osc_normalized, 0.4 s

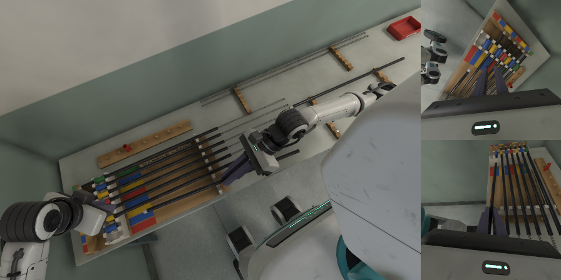R 331 78 97, 0 75 -66, 96 -18 -21, 11. L 422 410 168, 19 -2 -98, 76 63 14, 19. Base. Camera 201 147 775, 37 -13 -92, -50 -86 -8

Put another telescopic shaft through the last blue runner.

[-0.003, 0.315, -0.046, -0.011, -0.006, -0.028, 1.00, 0.000, 0.000, 0.000, 0.000, 0.000, 0.000, 0.70, 0.000, 0.000, 0.000]
